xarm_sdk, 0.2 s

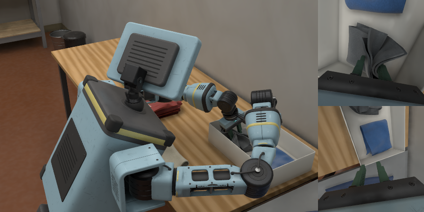R 612 -155 209, 30 2 -95, 95 9 30, 32. L 651 115 56, 32 3 -95, -94 -10 -32, 35. Base. Camera -221 -1114 1085, 32 80 -51, 92 -38 -2
right.set_servo_cartesian([612.0, -155.1, 209.4, 162.6, 0.6, 95.5])
right.set_gripper_position(245)
left.set_servo_cartesian([650.6, 115.4, 55.8, -161.2, 0.0, -83.8])
left.set_gripper_position(268)
base.move(0.0, 0.0, 0.0)

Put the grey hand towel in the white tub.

right.set_servo_cartesian([612.2, -155.3, 209.2, 162.6, 0.6, 95.5])
left.set_servo_cartesian([644.7, 114.5, 61.9, -162.2, -0.3, -83.9])
left.set_gripper_position(346)
base.move(-0.1, 0.0, 0.0)
